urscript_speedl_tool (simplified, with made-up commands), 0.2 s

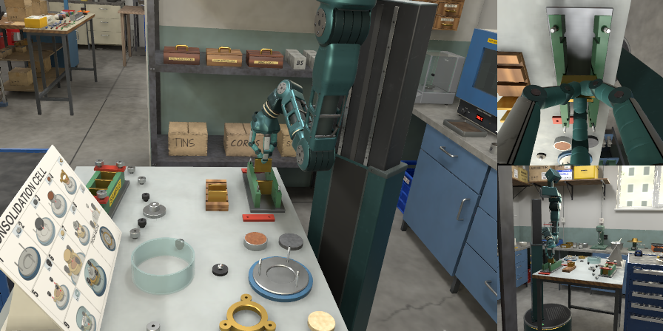R 89 581 1320, 2 100 -3, 92 -3 -39, 1, tips 0 -6 149, 5 3 151, -13 8 153. Base. Camera 1538, 3 42 91, 100 -7 0

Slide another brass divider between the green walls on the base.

speedl(in_tool([0.001, -0.002, 0.018, 0.00, 0.00, 0.00]), a=5)
rq_move(192)
set_thumb([0.000, 0.000, 0.000])
set_index([0.000, 0.000, 0.000])
set_middle([0.000, 0.000, 0.000])
set_base([0.000, 0.000, 0.00])
